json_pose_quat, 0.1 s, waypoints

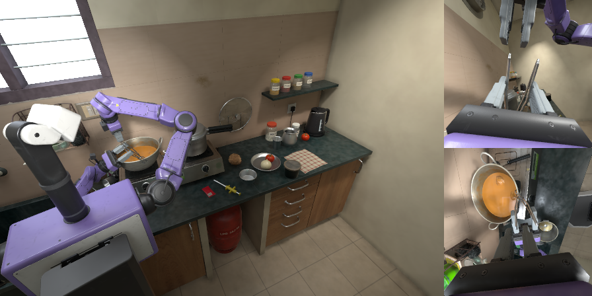R 477 -203 478, 34 -7 -94, -94 -7 -34, 22. L 490 -224 392, -10 -91 40, -93 -6 -37, 49. Base. Camera -543 -139 974, 71 -45 -55, -56 -83 -5
{"right": {"position": [0.477, -0.203, 0.478], "rotation": [0.096, -0.715, 0.676, -0.150], "gripper": 0.022}, "left": {"position": [0.490, -0.224, 0.392], "rotation": [0.493, 0.275, -0.475, 0.675], "gripper": 0.049}, "base": [0.000, 0.000, 0.000]}

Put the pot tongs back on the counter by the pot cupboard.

{"right": {"position": [0.490, -0.204, 0.444], "rotation": [0.101, -0.711, 0.679, -0.150]}, "left": {"position": [0.490, -0.225, 0.391], "rotation": [0.492, 0.272, -0.480, 0.674], "gripper": 0.039}}
